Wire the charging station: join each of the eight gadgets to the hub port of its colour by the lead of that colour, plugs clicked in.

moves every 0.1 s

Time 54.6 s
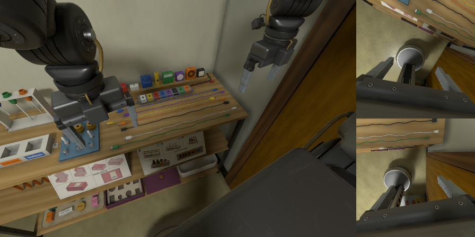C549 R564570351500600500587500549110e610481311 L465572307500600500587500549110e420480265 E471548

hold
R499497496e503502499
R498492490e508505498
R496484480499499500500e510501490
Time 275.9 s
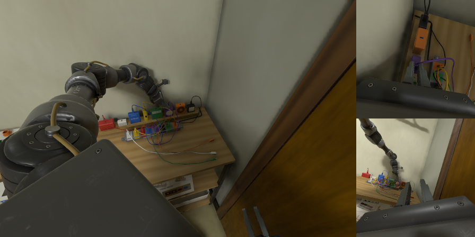C546 R561636288476462589588452503025e577637163 L490655429549586515528500404010e430570368 E543546

L500500500
hold
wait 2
L500500500500500500511
hold
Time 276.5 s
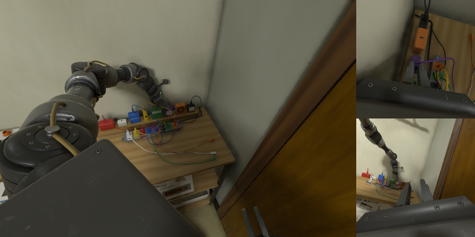C546 R561636287476462590588452503025e577637163 L489655429548587515528500404010e430569367 E543546

hold
hold
hold
hold
L499497499
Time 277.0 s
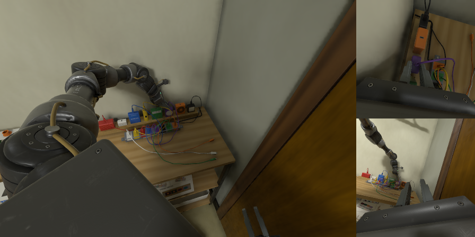C546 R561636287476462590588452503025e577637163 L489655429548587514528500404021e430569367 E543546

L498491499
L496481497
L495467493
L499458487503505500500
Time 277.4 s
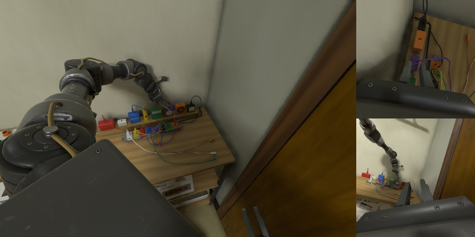C546 R561636287476462590588452503025e577637163 L488648428548587515528500404021e426565366 E543546

L509462476512516500500
L521473467520528500500
L526487466525535501500
L527497470528537501500
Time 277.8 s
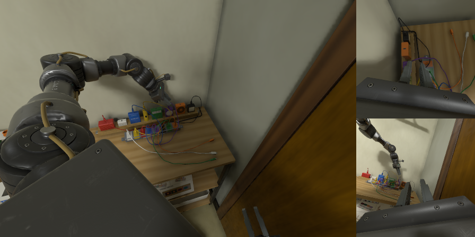C546 R561636288476462589588452503025e577637163 L494637417553583519497524403021e415560363 E543546

L527504473529537502500
L527506474530536503500
L527507474531536504500e499502499
L526508474532534504500
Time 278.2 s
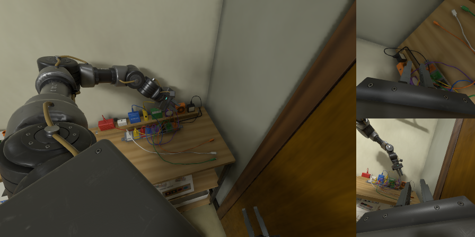C546 R561636287476462590588452503025e577637163 L504638407559577523457554428021e413562361 E543546

L527508475533534505500
L527510474534533505500
L526509475534532506500
L526510475535531507500
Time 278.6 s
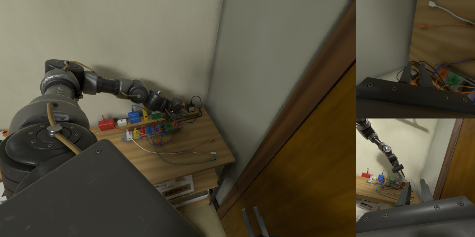C546 R561636287476462590588452503025e577637163 L516643396566569528430571493021e415565362 E543546

L526510476536530507500
L527512476537530507500
L527513477537529508500
L526515478538528509500e521520504
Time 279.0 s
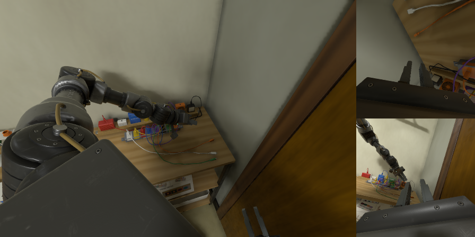C546 R561636287476462590588452503025e577637163 L527647387572561533433551554021e421573363 E543546

L525518480538526509500
L525521483535523508500
L524527486529518506500
L522530490521512504500
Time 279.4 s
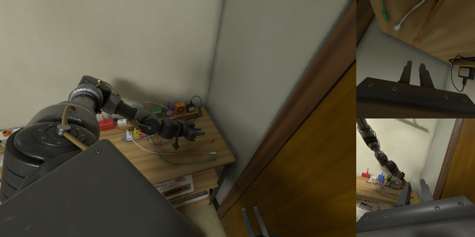C546 R561636288476462590588452503025e577637163 L536656380577553536452510587021e430583363 E543546

L517530495511506502500
L512526500
L507520501501500500500
L504512502
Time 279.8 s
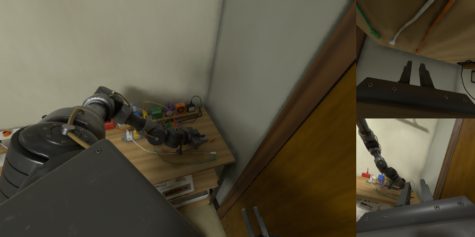C546 R561636287476462590588452503025e577637163 L542665379578551537457500590021e438592362 E543546

hold
L500501501
hold
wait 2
L505503503500501500500
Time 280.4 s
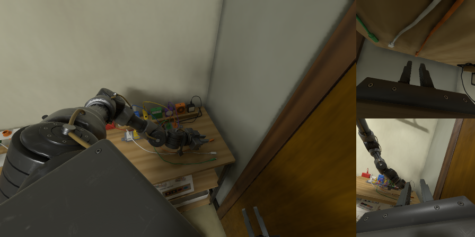C546 R561636287476462590588452503025e577637163 L542668379578550537457500590021e439593361 E543546

L512507506
L518512508500502500500
L520516509
L519516508
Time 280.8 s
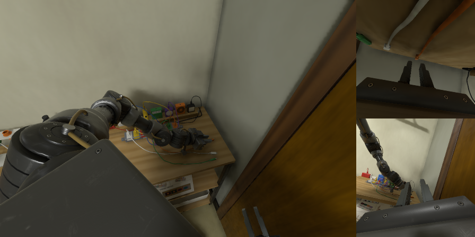C546 R561636287476462590588452503025e577637163 L548672382579550536459500591021e445596361 E543546

L514514506
L508510504
L505507503
hold
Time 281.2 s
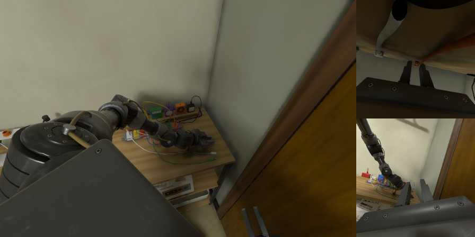C546 R561636287476462590588452503025e577637163 L553677384579550536459500591021e451599360 E543546

hold
hold
L501501501500500500479
hold
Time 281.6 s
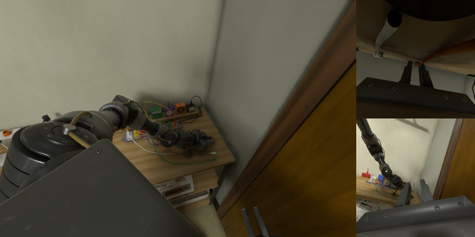C546 R561636288476462590588452503025e577637163 L553677384579550535459500591011e451599360 E543546

hold
hold
L500501500
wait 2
L499493500
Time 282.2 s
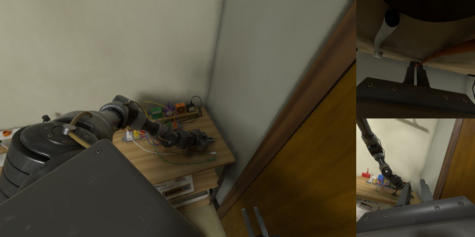C546 R561636288476462590588452503025e577637163 L553677384579550536459500591008e451599360 E543546

L498483499e494487507
L496467499498498502500
L495457498494494503500
L493454499483485501500
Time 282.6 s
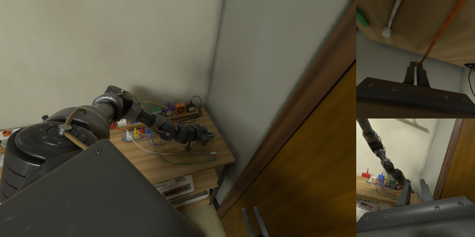C546 R561636287476462590588452503025e577637163 L551664383575554537453504588008e447591363 E543546

L493459500472476498500
L493467502467469495500
L493472504467467493500
L492476505468465491500e501484506
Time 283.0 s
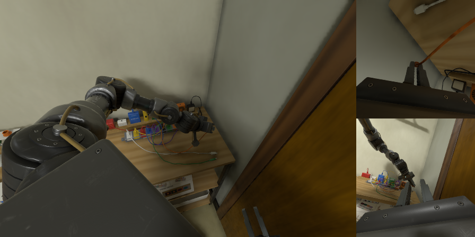C546 R561636287476462590588452503025e577637163 L548651384564566540426541553008e443583367 E543546

L490476507469464491500e503483507
L489477509471463491500e506485506
L488479511472462490500e507487505
L487481513474461490500
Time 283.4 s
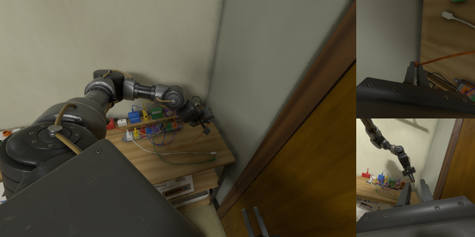C546 R561636287476462590588452503025e577637163 L544642388553574542422561491008e444577369 E543546

L486482515475460490500
L485485517477459490500
L485487519478458489500
L484490520480457489500
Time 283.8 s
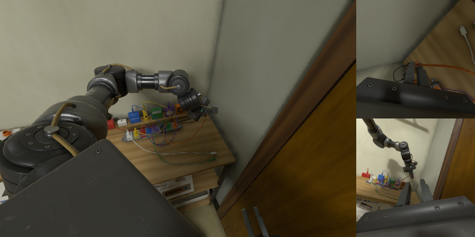C546 R561636287476462590588452503025e577637163 L537636395540580544452559435008e447573370 E543546

L483491521482457489500
L483493522484456488500
L482495522485456488500e508493503
L482497522487455488500e510488504
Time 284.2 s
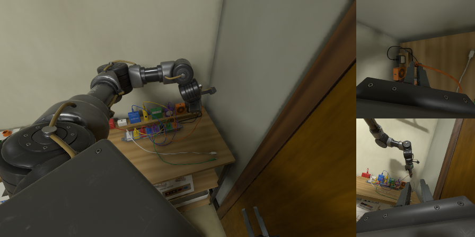C546 R561636287476462590588452503025e577637163 L530633404526585546509545411008e450571371 E543546

L482498522489455488500e511481505
L483499522491455487500e511477505
L483499523492455487500e511475505
L482500523494455487500e511478504
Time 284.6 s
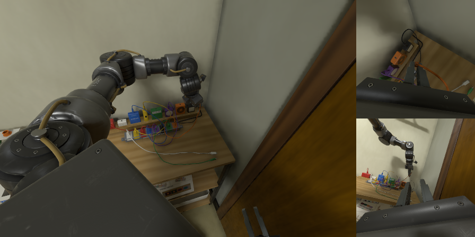C546 R561636287476462590588452503025e577637163 L523633413513587547567528431008e455563373 E543546

L482500523496454487500e514488502
L482501523498454487500e512496501
L483503522499455487500
L481505524502455487500
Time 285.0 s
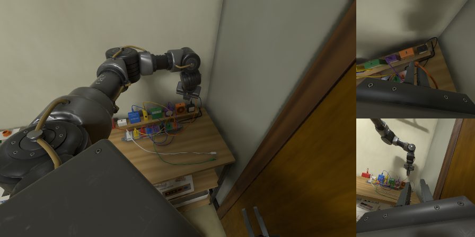C546 R561636287476462590588452503025e577637163 L516634422498588548598511484008e460560374 E543546

L481508525503458488500
L480515526504466492500
L481523525503477495500
L486528518502488498500
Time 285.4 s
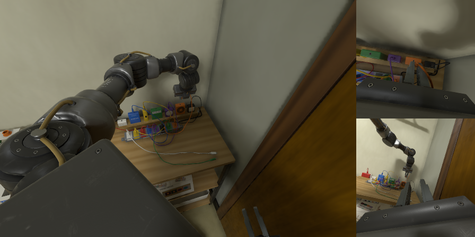C546 R561636287476462590588452503025e577637163 L508641432487587548596500527008e465565373 E543546

L493527510
L498521503
L500515501
L500507500
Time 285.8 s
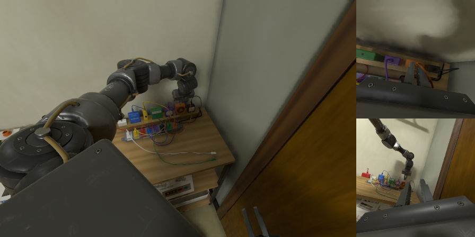C546 R561636287476462590588452503025e577637163 L508649434486586548596500528008e466569372 E543546

L500503499
hold
hold
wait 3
L501501500
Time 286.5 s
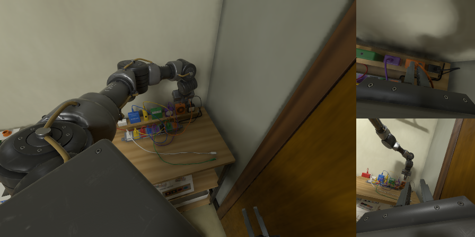C546 R561636287476462590588452503025e577637163 L507649434486586548596500528008e466570372 E543546

L501503500
L502505500
L501505500
L501505500
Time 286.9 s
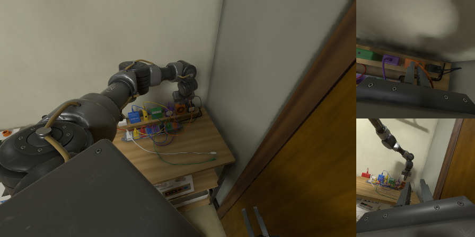C546 R561636287476462590588452503025e577637163 L508651434486587548596500528008e467571372 E543546

L500506500
L500506499
L500507499
L500509499
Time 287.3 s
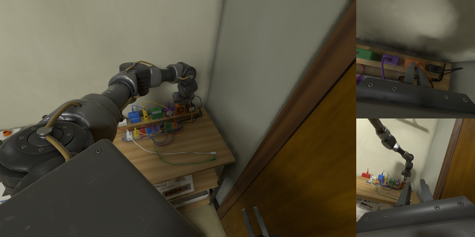C546 R561636288476462589588452503025e577637163 L508652434486586549596499528008e467572372 E543546

L500511500
L500512500
L500514500
L500515500
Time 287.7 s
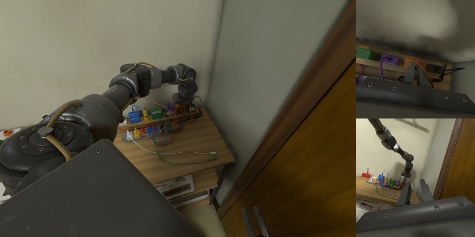C546 R561636288476462589588452503025e577637164 L508653435486586550596499528008e467573372 E543546

L500502502500500500500
L500502501499500500500
hold
hold
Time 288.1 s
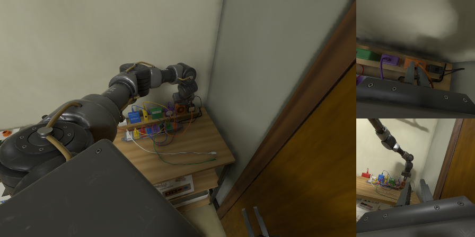C546 R561636288476462590588452503025e577637163 L508653434486586549596500528008e467572371 E543546

hold
hold
L500501500499501500500
L500499500
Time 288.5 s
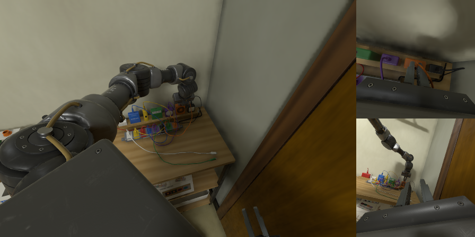C546 R561636288476462590588452503025e577637163 L508653434486586549596500528008e467572371 E543546

hold
hold
hold
L500499499500500500513
hold
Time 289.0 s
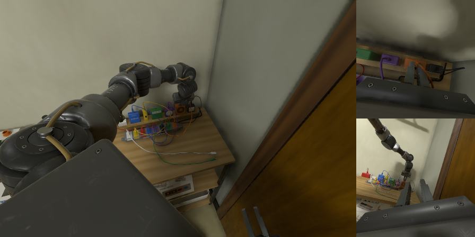C546 R561636287476462590588452503025e577637163 L508653434486586548596500528008e467572371 E543546

hold
hold
L501498500
L501492498
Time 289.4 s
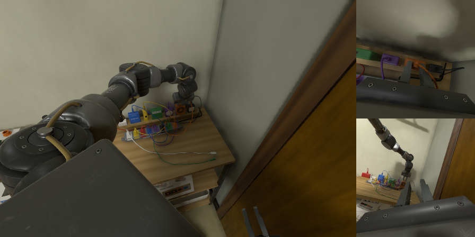C546 R561636287476462590588452503025e577637163 L508652434486586548596500528021e467572371 E543546

L502483495
L504470487500501500500
L506461479499505500500
L509465472495519503500
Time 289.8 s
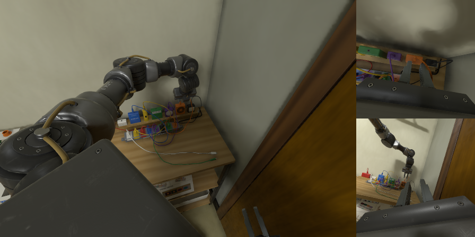C546 R561636287476462590588452503025e577637163 L510640428489587548597500522021e463568372 E543546

L511477468492535507500e478478504
L511489470492544510500e478478503
L510495473494547511500
L509500476496548511500
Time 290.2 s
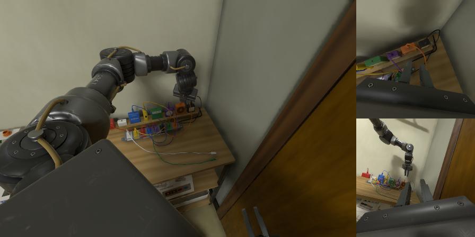C546 R561636287476462590588452503025e577637163 L514636416504591542592513464021e455560374 E543546

L509502477498547510500
L509503477500548509500
L508504477502548508500
L508504477504547507500
